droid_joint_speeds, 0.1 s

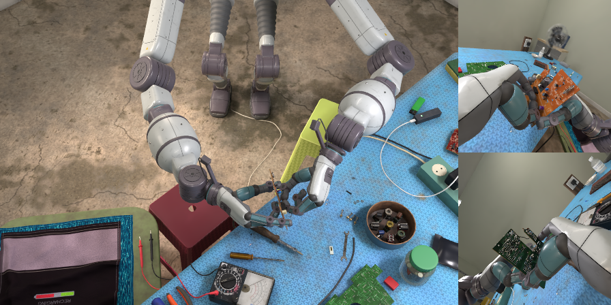R joints 104 11 -48 50 133 -38 1, 1034 140 124, -20 98 -2, 97 20 11, 69, tips 19 -5 154, 21 119 155, 8 49 133. L joints 103 39 -48 83 65 -45 63, 1022 147 109, 22 -77 -60, -97 -24 -4, 0, tips 24 -45 133, 28 -67 135, 9 -54 85. Torso joints 168. Camera 1746 44 1397, -56 -3 -83, -6 100 0

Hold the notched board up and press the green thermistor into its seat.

[0.00, 0.00, 0.00, 0.00, 0.00, 0.00, 0.00, 0.55, 0.000, 0.000, 0.000, 0.000, 0.000, 0.000, 0.000, 0.000, 0.000, 0.00, 0.00, 0.00, 0.00, 0.00, 0.00, 0.00, 0.99, 0.004, 0.030, 0.004, -0.005, -0.042, -0.001, 0.000, 0.000, 0.000, 0.000]
